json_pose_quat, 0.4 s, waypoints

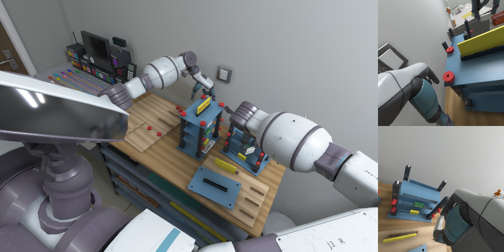R 674 -233 242, -2 1 -100, 81 -58 -3, 25, tips 22 27 153, 22 90 154, 9 55 79. L 941 132 204, -1 1 -100, -37 93 1, 74, tips 21 6 153, 21 -121 155, 9 -55 92. Base. Camera 16 -265 890, 66 34 -67, 50 -86 5
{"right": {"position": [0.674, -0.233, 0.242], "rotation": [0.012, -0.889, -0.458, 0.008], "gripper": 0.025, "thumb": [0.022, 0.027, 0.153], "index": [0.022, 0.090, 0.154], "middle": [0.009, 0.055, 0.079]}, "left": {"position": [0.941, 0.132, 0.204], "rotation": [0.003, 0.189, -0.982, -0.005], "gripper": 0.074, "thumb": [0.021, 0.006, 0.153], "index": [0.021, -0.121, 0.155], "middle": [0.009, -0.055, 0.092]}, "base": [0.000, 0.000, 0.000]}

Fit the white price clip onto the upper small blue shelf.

{"right": {"position": [0.747, -0.209, 0.269], "rotation": [0.009, -0.970, -0.242, 0.008], "gripper": 0.010, "thumb": [0.022, 0.038, 0.151], "index": [0.023, 0.079, 0.152]}, "left": {"position": [0.941, 0.132, 0.203]}}
